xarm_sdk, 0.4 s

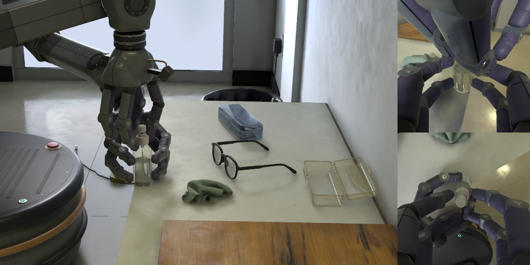R 477 -370 103, 0 0 -100, -49 -87 0, 31, tips 22 -26 176, 22 24 176, -22 15 172, -22 -15 172. L 495 -376 42, 24 -92 -29, -97 -25 0, 28, tips 22 22 176, 22 -25 176, -22 -26 176, -22 24 176. Camera 618 -1554 585, -1 93 -37, 100 2 1
right.set_servo_cartesian([477.2, -369.9, 103.0, -179.8, 0.0, -29.4])
right.set_gripper_position(172)
right.move_thumb(21.8, -25.7, 175.6)
right.move_index(22.1, 24.1, 175.9)
right.move_middle(-22.1, 14.8, 172.3)
right.move_ring(-22.1, -15.3, 172.3)
left.set_servo_cartesian([494.6, -376.5, 42.0, 179.1, -72.8, -74.4])
left.set_gripper_position(157)
left.move_thumb(22.3, 22.3, 175.9)
left.move_index(22.1, -24.8, 175.9)
left.move_middle(-22.1, -25.8, 175.7)
left.move_ring(-22.1, 23.7, 175.7)

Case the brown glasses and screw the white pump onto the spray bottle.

right.set_servo_cartesian([475.2, -381.6, 103.2, -179.9, 0.0, 3.8])
right.set_gripper_position(191)
right.move_thumb(21.8, -26.6, 175.7)
right.move_index(22.1, 26.4, 175.8)
right.move_middle(-22.1, 25.3, 175.3)
right.move_ring(-22.1, -25.8, 175.9)
left.set_servo_cartesian([494.5, -376.6, 41.8, 179.0, -72.9, -74.3])
left.set_gripper_position(73)
left.move_thumb(22.2, 8.1, 170.5)
left.move_index(22.1, -4.7, 169.1)
left.move_middle(-22.1, -6.4, 169.1)
left.move_ring(-22.1, 4.7, 169.2)
